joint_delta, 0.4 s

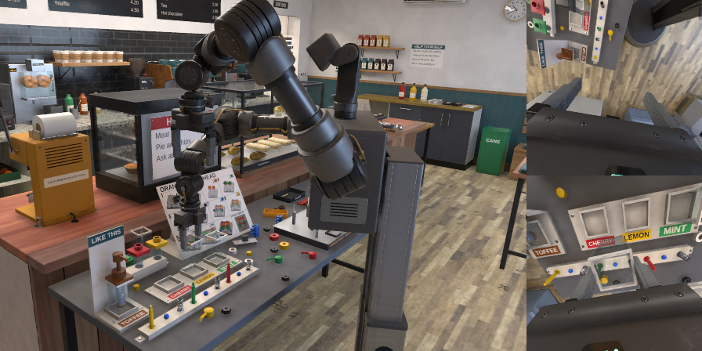R joints 92 11 -115 89 -65 2 15, 526 -105 189, 0 1 -100, -46 -89 0, 60. L joints 149 19 -122 111 -60 47 -121, 441 159 564, 0 0 -100, -87 50 0, 110. Torso joints 910. Base. Camera 140 1241 856, 10 -95 -29, -99 -12 3

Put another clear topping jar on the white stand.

R458426467252528574383495 L501501501502500500502500 B500500500
